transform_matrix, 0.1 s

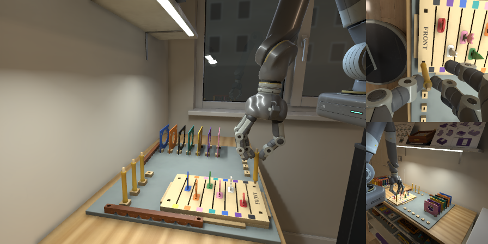R 410 49 148, 9 -2 -100, 97 -24 9, 7, tips 0 -16 176, 30 37 178, 0 14 180, -30 37 178. Base. Camera 652 612 361, -3 -98 -21, -100 3 1
matrix: 0.239 0.967 0.086 0.410 0.971 -0.238 -0.021 0.049 0.000 0.089 -0.996 0.148; gripper: 0.007; thumb: 0.000 -0.016 0.176; index: 0.030 0.037 0.178; middle: 0.000 0.014 0.180; ring: -0.030 0.037 0.178
base: 0.000 0.000 0.000

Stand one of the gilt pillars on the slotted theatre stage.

matrix: 0.239 0.968 0.079 0.410 0.971 -0.238 -0.022 0.049 -0.002 0.082 -0.997 0.148; gripper: 0.000; thumb: 0.000 -0.009 0.174; middle: 0.000 0.001 0.175
